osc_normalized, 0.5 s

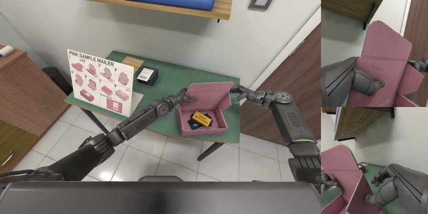R 517 -337 946, -7 86 -51, 97 17 16, 28, tips 12 19 105, 17 59 105, 4 60 105, -11 60 102, -23 62 92. L 512 -178 939, -1 -89 -45, -90 21 -38, 2, tips 23 -29 103, 17 -46 106, 2 -41 104, -10 -36 101, -24 -40 92. Base. Head 0 56. Camera 124 -1 1439, 56 0 -83, 0 -100 0

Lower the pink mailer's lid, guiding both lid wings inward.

[-0.032, 0.151, -0.008, 0.000, 0.000, 0.000, 0.30, 0.006, 0.000, -0.001, 0.000, 0.000, 0.000, 0.000, 0.000, 0.000, 0.000, 0.000, 0.000, 0.000, 0.000, 0.000, 0.000, 0.000, 0.000, 0.000, 0.000, 0.000, 1.00, 0.007, -0.002, -0.001, 0.000, 0.000, 0.000, 0.000, 0.000, 0.000, 0.000, 0.000, 0.000, 0.000, 0.000, 0.000, 0.000, 0.000, 0.000, 0.000, 0.000]
